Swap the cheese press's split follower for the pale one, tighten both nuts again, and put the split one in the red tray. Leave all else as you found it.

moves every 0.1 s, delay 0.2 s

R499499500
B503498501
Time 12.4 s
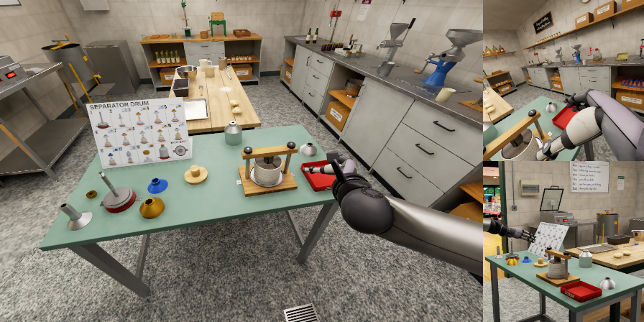C542 R554581337459548577588497548080t513490603i518589604m503590605r489590602e607553244

B511493505
B522486510
B533479515
B541473519
B548469522
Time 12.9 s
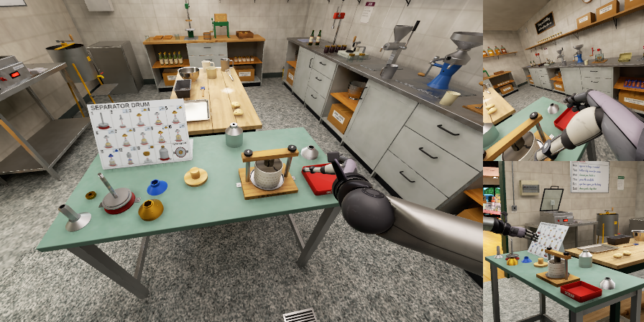C542 R554581338459548578588497548080t513490603i518589604m503590605r489590602e608553245

B553466524
R498500500 B555465525
B553466525
B550468524
B545471521
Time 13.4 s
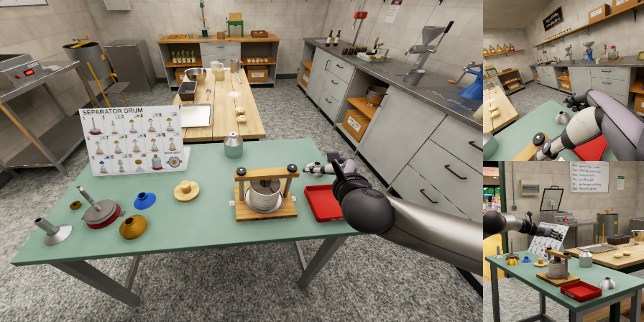C542 R554581337459548577588498548080t513490603i518589604m503590605r489590602e606553243

B537474515
B527480511
B516488508
hold
hold
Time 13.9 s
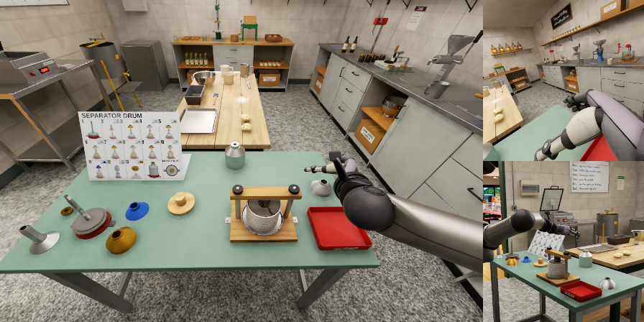C542 R556583339459548577588498548080t513490603i518589604m503590605r489590602e606554243

hold
hold
hold
hold
hold
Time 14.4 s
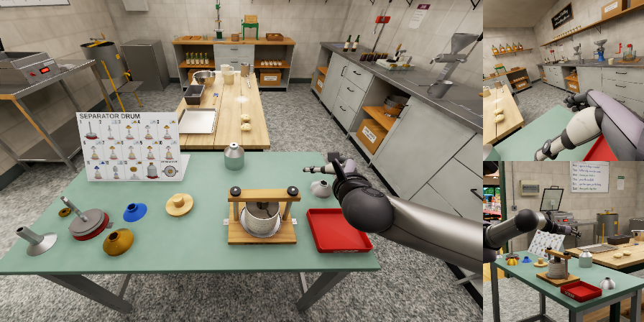C542 R555581339459548577588497548080t513490603i518589604m503590605r489590602e609553246

hold
hold
hold
hold
hold
hold
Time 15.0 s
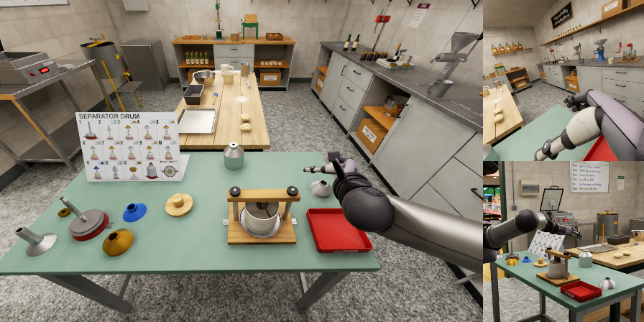C542 R556581339459548577588497548080t513490603i518589604m503590605r489590602e609554245

Rr500497501
Ri501500500m501500500r500480500
Ri502500500r501451484
Rm502500500r502449462
Rr502468457
Rr501491472
Rr501499489
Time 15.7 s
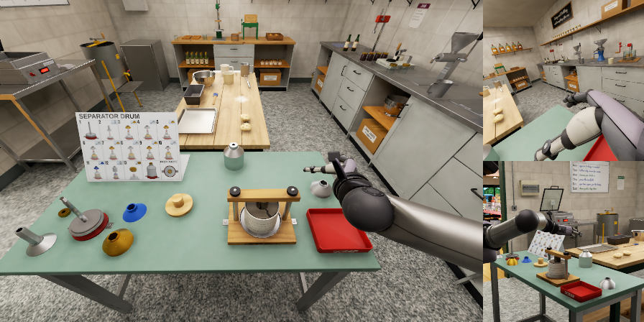C542 R556581339459548577588497548080t513490603i520589604m505590605r491534569e609554245

Rr500500495
Rr500500496
R500499503501499501500
R496494505503497502500
R491488509507495503500
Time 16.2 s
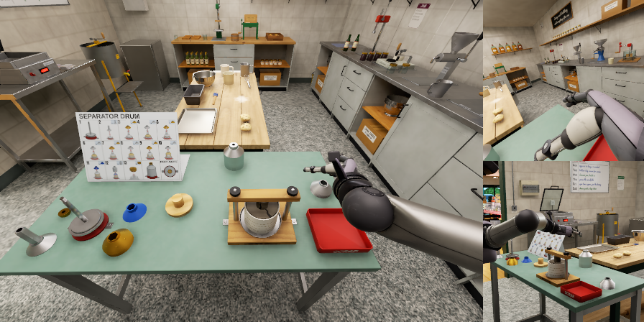C542 R555581339459548577587497548080t513489603i520589604m505590605r491534556e609554245

R485480512510492505500
R479473515513488506500e495490504
R473467515515484507500e494488504
R466463514516479508500e493487505
R458461510515475508500e494488506
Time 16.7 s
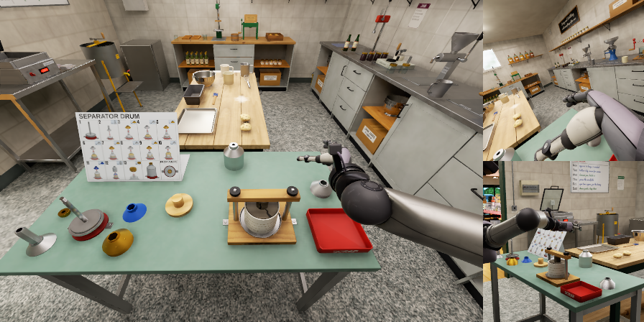C542 R547571344445532577580495560080t513489603i520589604m505590605r492534555e608551247

R452461505514471507500e492487508
R447463498512467505500e491486509
R443469491508463502500e489485509
R443478485503461498500e489485510
R445489479497461493500e486484512
